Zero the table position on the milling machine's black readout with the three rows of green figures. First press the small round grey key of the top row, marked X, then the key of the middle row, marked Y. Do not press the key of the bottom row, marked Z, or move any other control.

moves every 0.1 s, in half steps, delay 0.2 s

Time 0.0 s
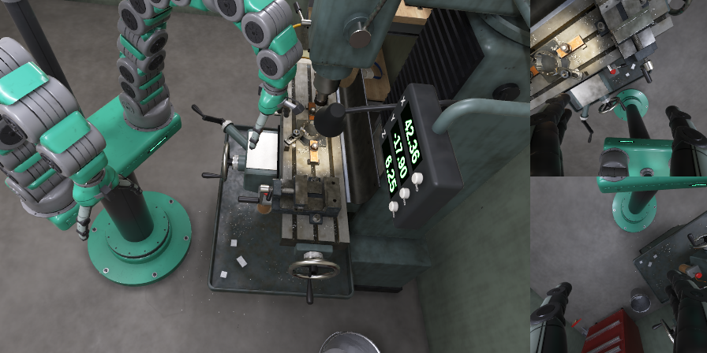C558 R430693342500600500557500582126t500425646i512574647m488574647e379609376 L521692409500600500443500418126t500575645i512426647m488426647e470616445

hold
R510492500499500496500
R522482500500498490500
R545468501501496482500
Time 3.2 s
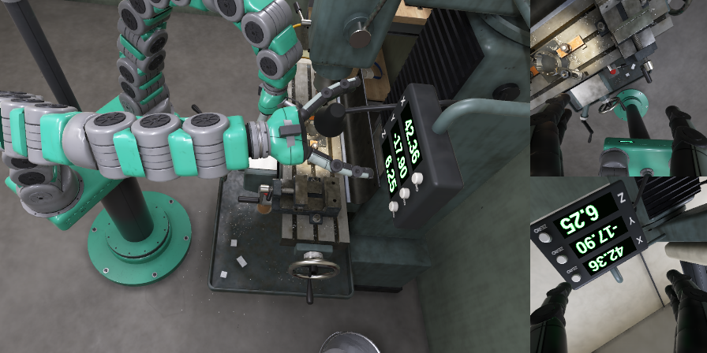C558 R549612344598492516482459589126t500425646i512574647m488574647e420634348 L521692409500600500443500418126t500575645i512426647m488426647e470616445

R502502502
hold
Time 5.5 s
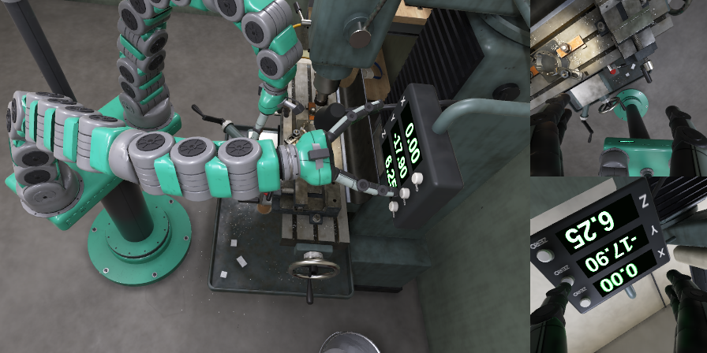C558 R562622341598490516481459589126t500425645i512574647m488574647e437646353 L521692409500600500443500418126t500575645i512426647m488426647e470616445

hold
R506500499
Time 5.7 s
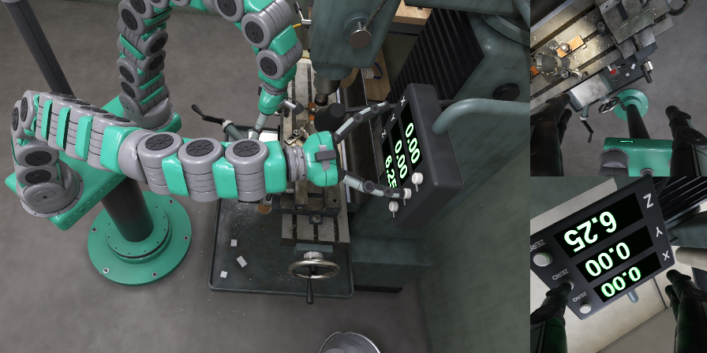C558 R564623341598490516482459589126t500425645i512574647m488574647e440647355 L521692409500600500443500418126t500575645i512426647m488426647e470616445

hold
Rt500502501
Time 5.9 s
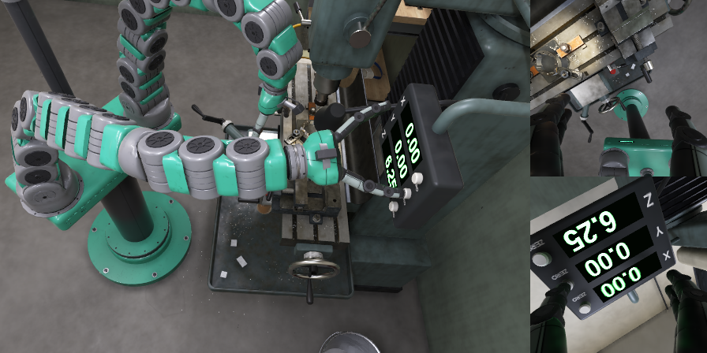C558 R564622341598490515482459589126t500424645i512574647m488574647e440647355 L521692409500600500443500418126t500575645i512426647m488426647e470616445

R498502498
R483502497
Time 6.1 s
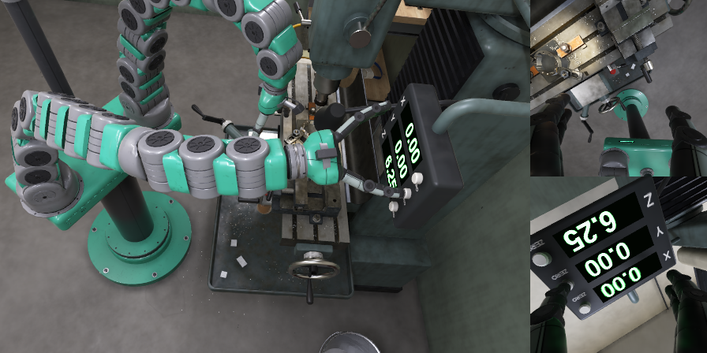C558 R564622341598491515483459589126t500424645i512574647m488574647e440647355 L521692409500600500443500418126t500575645i512426647m488426647e470616445

R467500497t500502501
R453500497
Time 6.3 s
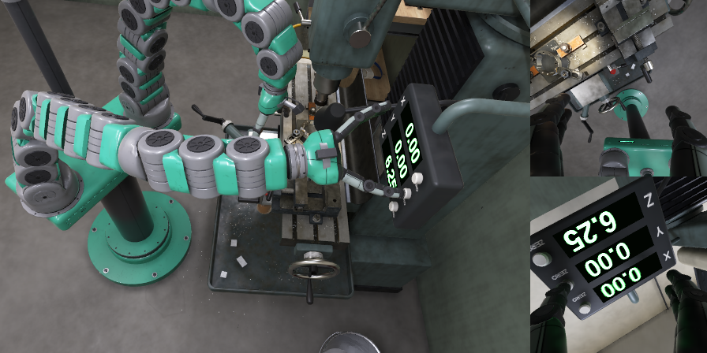C558 R564623341598491515482459589126t500424645i512574647m488574647e440646355 L521692409500600500443500418126t500575645i512426647m488426647e470616445

R446500505
R435498500t500499500
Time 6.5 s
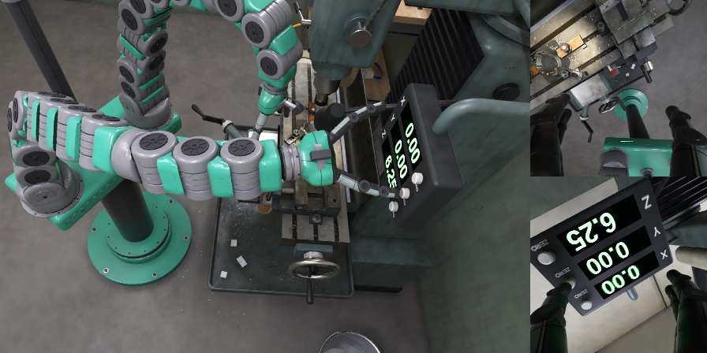C558 R561623341598490515482459589126t500425646i512574647m488574647e436645353 L521692409500600500443500418126t500575645i512426647m488426647e470616445

R423498500
R415498502
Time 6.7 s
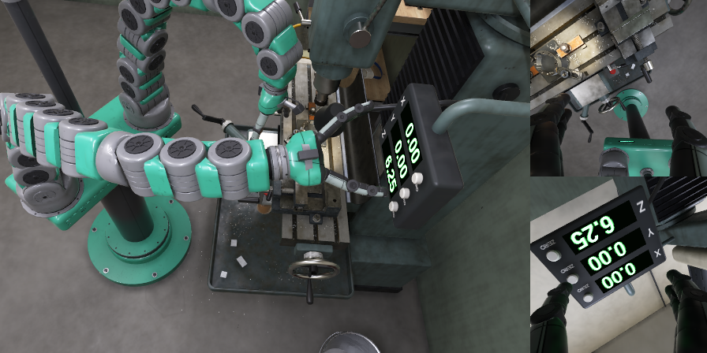C558 R556623341598489516481459589126t500426646i512574647m488574647e428643348 L521692409500600500443500418126t500575645i512426647m488426647e470616445

R423500502
R441500501
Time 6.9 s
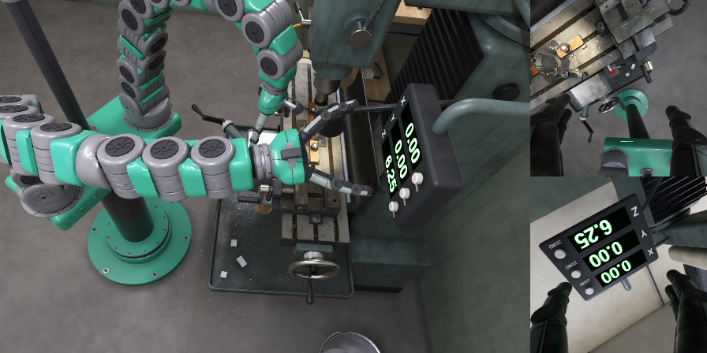C558 R548623341598489515481459589126t500425646i512574647m488574647e419642343 L521692409500600500443500418126t500575645i512426647m488426647e470616445

R470500501
hold
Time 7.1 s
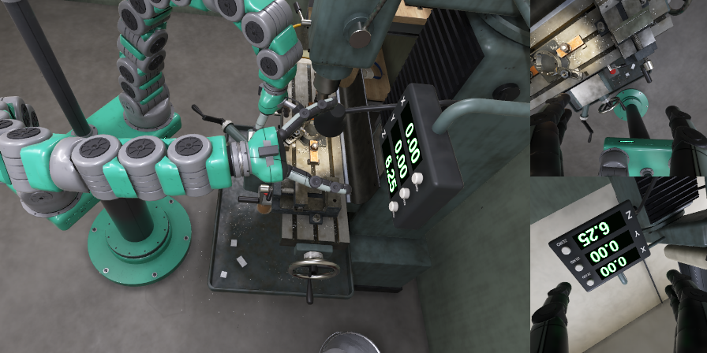C558 R540623342598489515481459589126t500424646i512574647m488574647e409641338 L521692409500600500443500418126t500575645i512426647m488426647e470616445

hold
hold
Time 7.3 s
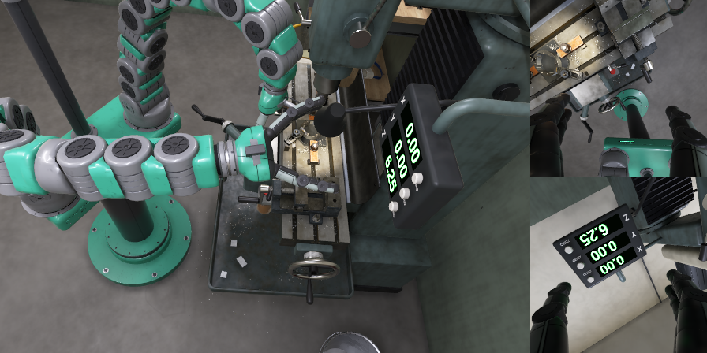C558 R536622342598489516481459589126t500424646i512574647m488574647e405640337 L521692409500600500443500418126t500575645i512426647m488426647e470616445

hold
hold
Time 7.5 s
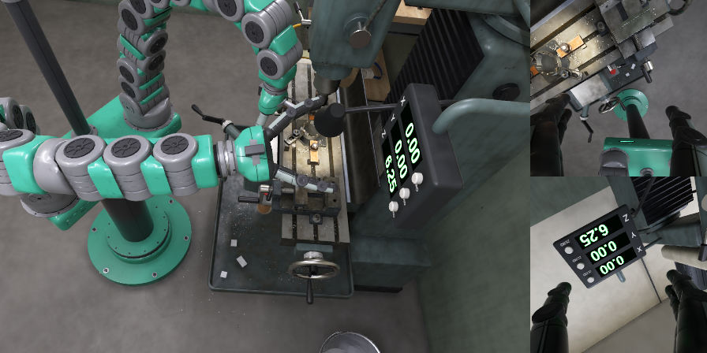C558 R536623342598490516481459589126t500424646i512574647m488574647e405640337 L521692409500600500443500418126t500575645i512426647m488426647e470616445

hold
hold
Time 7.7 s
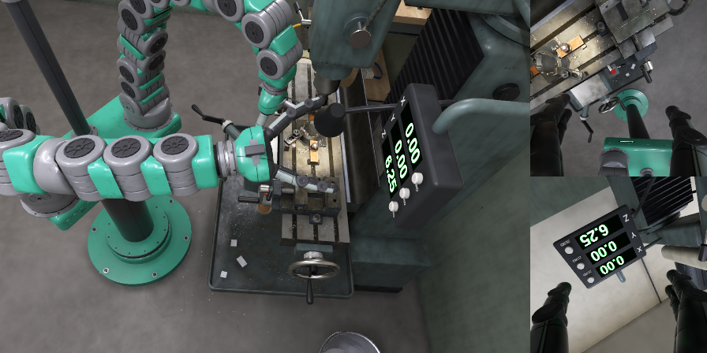C558 R536623342598490516481459589126t500424646i512574647m488574647e405640337 L521692409500600500443500418126t500575645i512426647m488426647e470616445

hold
hold
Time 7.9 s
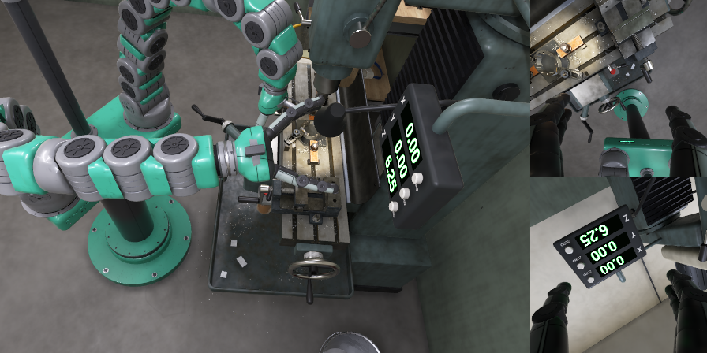C558 R536623342598490516481459589126t500424646i512574647m488574647e405640337 L521692409500600500443500418126t500575645i512426647m488426647e470616445

hold
hold
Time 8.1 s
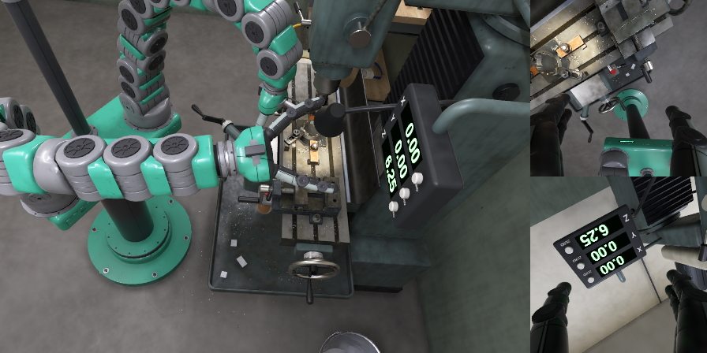C558 R536623342598490516481459589126t500424646i512574647m488574647e405640337 L521692409500600500443500418126t500575645i512426647m488426647e470616445

hold
hold
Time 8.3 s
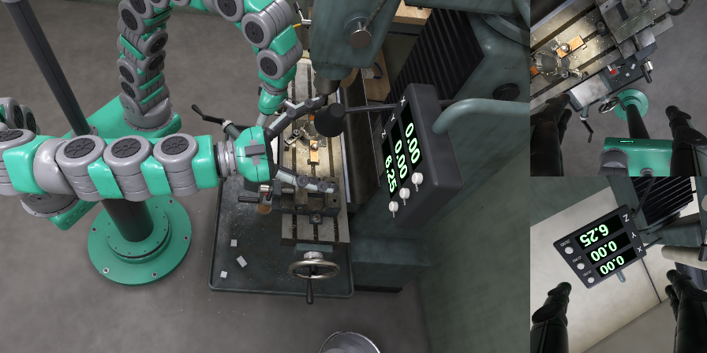C558 R536623342598490516481459589126t500424646i512574647m488574647e405640337 L521692409500600500443500418126t500575645i512426647m488426647e470616445

done
